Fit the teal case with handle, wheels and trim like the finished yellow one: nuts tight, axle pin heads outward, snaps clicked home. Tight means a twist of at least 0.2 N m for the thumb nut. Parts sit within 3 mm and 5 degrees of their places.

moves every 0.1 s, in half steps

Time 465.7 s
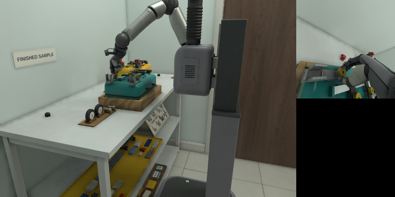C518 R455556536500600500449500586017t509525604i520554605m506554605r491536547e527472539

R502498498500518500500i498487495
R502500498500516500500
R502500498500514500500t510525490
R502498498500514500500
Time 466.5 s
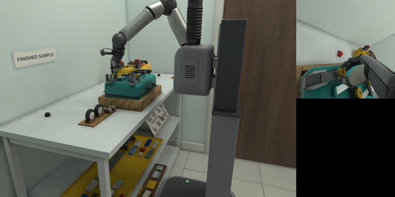C518 R455556536500600500466500594016t510525604i521554605m505554605r491536547e525473536

R500498498500514500500t511526489e492506499
R502498498500514500500
R500500498500514500500
R500498498500516500500t512525490i496486495m500488495
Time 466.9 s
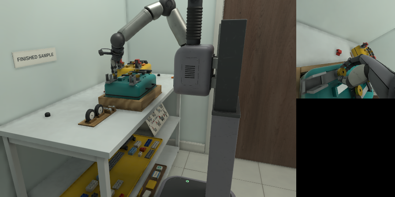C518 R455556536500600500473500596016t510525604i521554605m505554605r491536547e524474535

R500498498500500500500
hold
Rt505524490i498487495
hold
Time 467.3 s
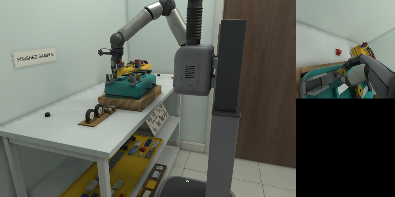C518 R455556536500600500473500596016t517526604i519553605m505555605r491536547e524474535

Rt502523491
Rt502520493i498489496m500490496
Rt501508498i499495499m500495499
Rt500499500i500501500m500501500
Rt501498500i500502500m500502500
Rt501498500i500503500m500503500
Rt501497500i500503500m500503500
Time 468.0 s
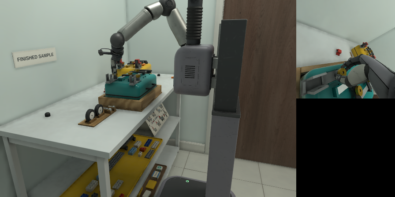C518 R455556536500600500473500596022t517523604i520557606m505558606r491536547e524474535

Rt498493500i500507500m500506500r500499503
Rt497494500m500504500r500499504
Rt497496500i500503500r500499504
Rt498498500r500499505
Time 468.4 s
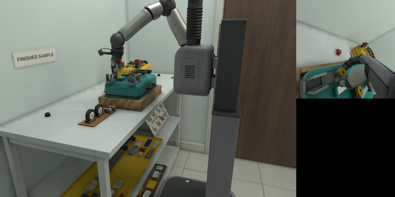C518 R455556536500600500473500596033t514517604i520562606m505562606r491535551e524474535

Rt498499500
Rr500499504
hold
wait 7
R502500500
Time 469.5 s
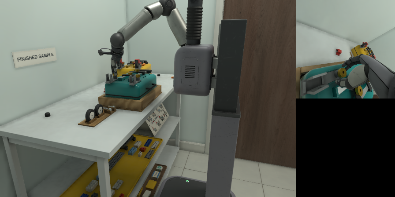C518 R455556536500600500473500596033t513516604i520562606m505562606r491534556e524474535

R504500501500498500500
R504500501500492500500
R502498498500486500500
hold
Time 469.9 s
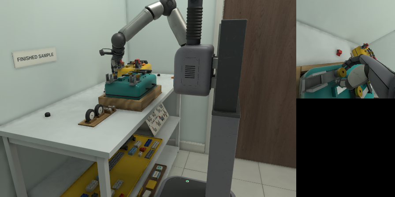C518 R456556536500600500469500595033t513516604i520562606m505562606r491534556e525473535

R500498498500492500500
hold
Rt500504500i500495500m500495500
Rt500511500i500494500m500494500
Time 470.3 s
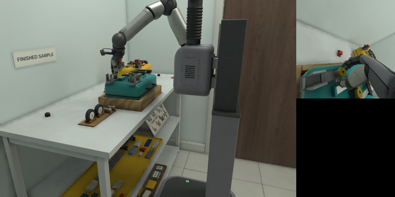C518 R456556536500600500467500594029t513518604i520559606m505560606r491534556e525473536

Ri500494500m500494500
Rt500504500i500494500m500494500
Rt500505499i500496499m500497499
Rt502519493i499490496m500491495r500500498
Rt504531486i498485494m500486493
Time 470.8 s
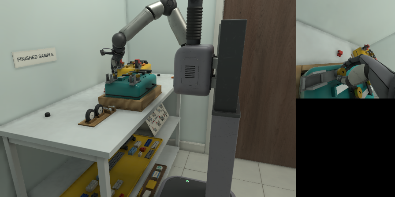C518 R456556536500600500467500594018t513524604i520555605m505555605r491534555e525473536

Rt504534483i497483493m500485492r500500497
Ri497482493m499483492
Rr500500498
R502498500r500500498
Rr500500498
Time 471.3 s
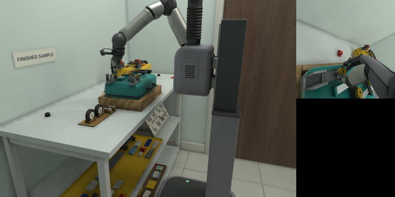C518 R456556536500600500466500594016t514526604i521554605m503554605r491534551e525473536

hold
Rt502531485i497483494m501484493r500501498
hold
Rt502530485i497484494m501485493r500501498
Rt501528487m500485494r500501498
Rt501527488i497485495m500486494
Rt500526488i497486495m499487494r500501499
Rt500525489
Rt500525490i497487496m499488495
Rt501527488i497486495m500487494
Rt501529487i497485495m500486494
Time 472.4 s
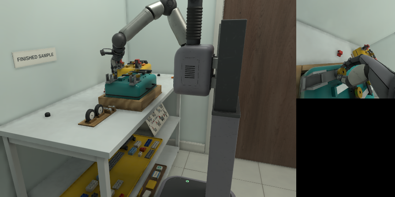C518 R456556536500600500467500594017t514525604i520554605m506555605r491536547e525473536

R502498500500506500500
R502498500500520500500i497484494
R502498500500530500500
R502498498500538500500
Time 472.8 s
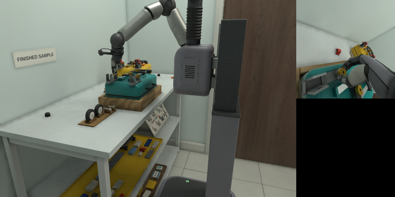C518 R456556536500600500475500597017t512525604i520554605m506555605r491536547e524474534

R502498498500540500500i498485494e478512486
R502498498500540500500
R502498498500540500500
R504498499500540500500t507528488m498483493
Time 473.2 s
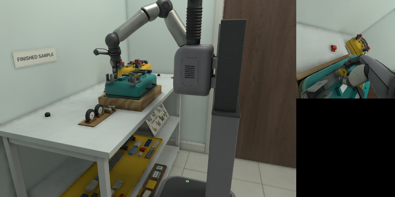C518 R455556536500600500500500600016t508526603i521553605m507556606r491536547e520476532

R505498497500536500500
R507498497500528500500t510528488i497487496m498482492
R507498497500522500500
R505498497500518500500
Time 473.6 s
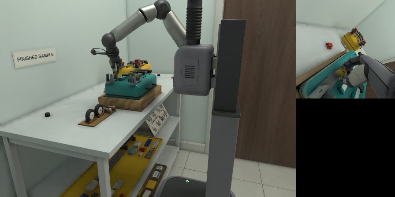C518 R455556536500600501515500599015t507526603i521553605m505556606r491536547e518478530

R502498498500496500500t512527488m499484492
hold
Rt514527488
hold
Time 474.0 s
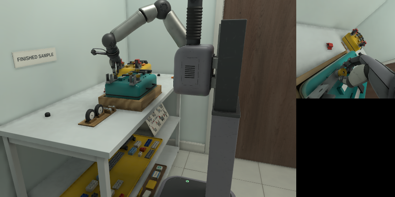C518 R455556536500600501512499599015t508526604i521553605m504555605r491536547e518477529

hold
Rt507516495i498493498m501491497
Rt500502500i500499500m500499500
Rt499499500i500501500m500501500
Rt500498500i500503500m499502500
Rt500497499i500504499m500503499
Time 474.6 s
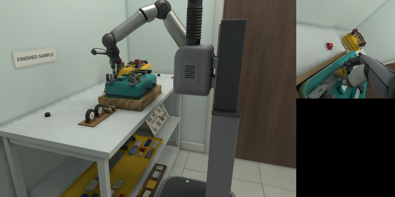C518 R455556536500600501512499599021t508523604i522556605m504558606r491536547e518477529

Rt501492500i500507500m500506500r500499502
Rt503493500i499508500m501505500r500499504
Ri498505500m501502500r500498505
Rt503498501r500499505
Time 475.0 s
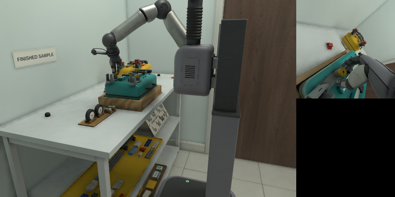C518 R456556536500600500513500599034t511516604i520563605m505563605r491534552e518477529

Ri499499500r500499504
hold
Rr500500502
hold
hold
hold
Rt501500500
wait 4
